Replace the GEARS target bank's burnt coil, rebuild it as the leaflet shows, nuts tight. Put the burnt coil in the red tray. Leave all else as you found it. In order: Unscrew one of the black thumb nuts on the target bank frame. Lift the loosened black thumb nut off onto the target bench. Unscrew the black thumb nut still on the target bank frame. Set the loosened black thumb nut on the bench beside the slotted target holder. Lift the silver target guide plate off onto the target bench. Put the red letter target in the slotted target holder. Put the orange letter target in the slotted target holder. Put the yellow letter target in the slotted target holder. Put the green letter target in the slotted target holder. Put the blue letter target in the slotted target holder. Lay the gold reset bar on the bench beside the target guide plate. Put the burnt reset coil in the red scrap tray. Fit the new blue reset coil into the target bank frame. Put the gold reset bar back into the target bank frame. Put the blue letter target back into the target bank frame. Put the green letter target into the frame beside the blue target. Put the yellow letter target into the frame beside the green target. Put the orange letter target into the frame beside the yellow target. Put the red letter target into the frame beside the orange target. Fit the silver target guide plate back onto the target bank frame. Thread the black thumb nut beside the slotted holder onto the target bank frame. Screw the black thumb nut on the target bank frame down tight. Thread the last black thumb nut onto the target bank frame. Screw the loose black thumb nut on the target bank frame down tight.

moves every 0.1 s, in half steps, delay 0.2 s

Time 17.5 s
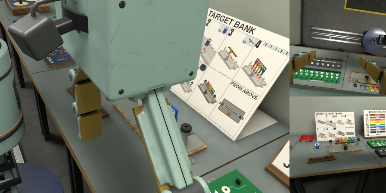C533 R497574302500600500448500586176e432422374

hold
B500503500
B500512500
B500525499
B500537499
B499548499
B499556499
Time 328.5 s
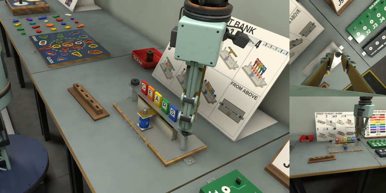C533 R532601376500600500466500406032e446458431

R420446478502500499540
R415440476500500500540
R413440476501500502540
R418444477501500504540
R429452480501500504540
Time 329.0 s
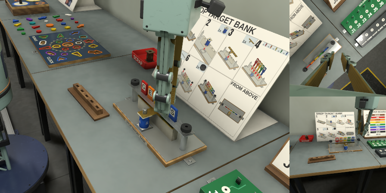C533 R515586372502600499466500406035e432443431

R447464485501500504535
R463476488
R477486494
hold
R498498499
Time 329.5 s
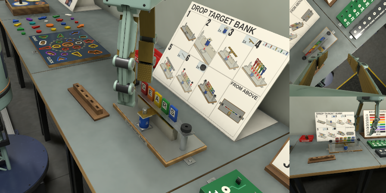C533 R500576368501600500466500406090e419433432

hold
R500500500
hold
hold
hold
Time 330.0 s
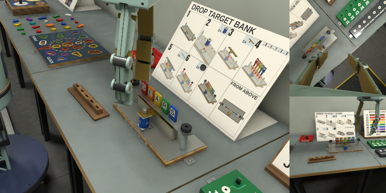C533 R499575368500600500466500406090e419433432

hold
hold
hold
hold
hold
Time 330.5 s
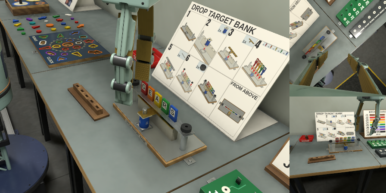C533 R499575368500600500466500406090e419433432

hold
hold
hold
hold
hold
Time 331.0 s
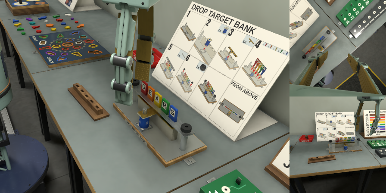C533 R499575368500600500466500406090e419433432

done
